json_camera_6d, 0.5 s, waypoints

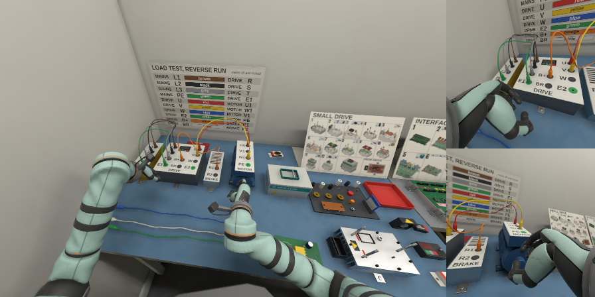R 41 149 555, -31 11 94, 65 -70 30, 10, tips 14 23 90, 15 55 92, 5 36 62. L -247 107 564, 47 55 69, 61 36 -70, 10, tips 14 -24 90, 15 -55 91, 5 -36 62. Base. Head -7 36. Camera 602, 1 -75 -66
{"right": {"position": [0.041, 0.149, 0.555], "rotation": [-0.693, -0.707, -0.144, 0.651, -0.699, 0.297], "gripper": 0.010, "thumb": [0.014, 0.023, 0.090], "index": [0.015, 0.055, 0.092], "middle": [0.005, 0.036, 0.062]}, "left": {"position": [-0.247, 0.107, 0.564], "rotation": [0.636, -0.753, 0.171, 0.613, 0.359, -0.703], "gripper": 0.010, "thumb": [0.014, -0.024, 0.090], "index": [0.015, -0.055, 0.091], "middle": [0.005, -0.036, 0.062]}, "base": [0.000, 0.000, 0.000], "head": [-0.121, 0.620]}

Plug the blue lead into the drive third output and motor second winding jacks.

{"right": {"position": [0.090, 0.199, 0.505], "rotation": [-0.925, -0.334, 0.181, 0.380, -0.824, 0.421], "gripper": 0.010, "thumb": [0.015, 0.023, 0.091], "index": [0.015, 0.056, 0.092], "middle": [0.005, 0.036, 0.062]}, "left": {"position": [-0.334, 0.140, 0.539], "rotation": [0.954, -0.242, 0.177, 0.274, 0.464, -0.842], "gripper": 0.009, "thumb": [0.015, -0.024, 0.090], "index": [0.015, -0.055, 0.091], "middle": [0.005, -0.036, 0.062]}, "base": [0.000, 0.000, 0.000], "head": [-0.120, 0.621]}
